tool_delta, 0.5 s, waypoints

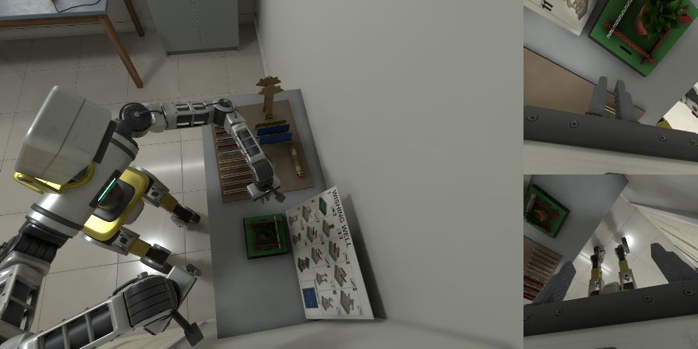R -156 674 -17, 0 100 0, -50 0 -86, 110. L 52 973 317, 8 99 -14, -87 0 -49, 13. Base. Camera 1123, 4 92 40, 100 -4 0

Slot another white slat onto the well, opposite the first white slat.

R500500500 L347510489510500431500 B500500500
